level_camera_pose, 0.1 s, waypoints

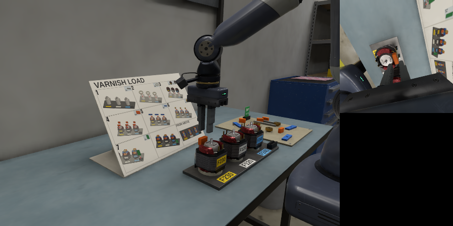R 105 206 641, 0 100 0, -70 0 72, 19. Base. Camera 331, 0 25 97, 100 0 0
R526552410500600500430500572019 B500500500

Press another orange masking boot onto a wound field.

R545549426500600500430500572027
